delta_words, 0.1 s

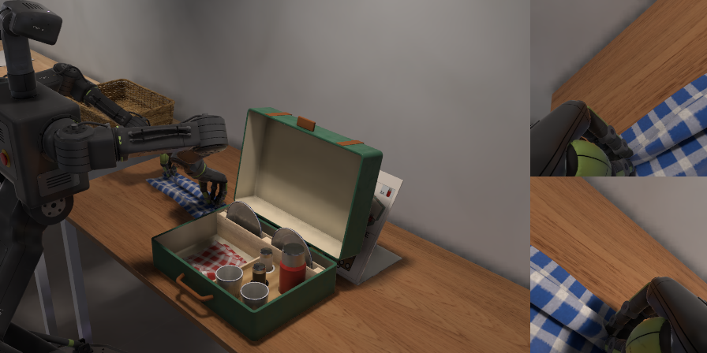R -160 997 1765, 2 100 2, 75 -2 66, 0, tips 15 36 125, 23 50 126, 4 51 125, -12 47 122, -28 49 110. L -315 994 1941, 1 100 3, -74 3 -67, 0, tips 16 -38 125, 22 -50 126, 4 -50 126, -13 -46 122, -28 -49 109. Base. Camera 1021, 0 46 89, 100 -1 0

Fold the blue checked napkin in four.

R right 2 down 6 away 2 tipnear 1 tipleft 2t503521492i497488495m501494497r500500500l500500500 L right 2 down 7 away 2 tipnear 1 tipleft 1t501479492i498511495m500506496l500499500 B500500500
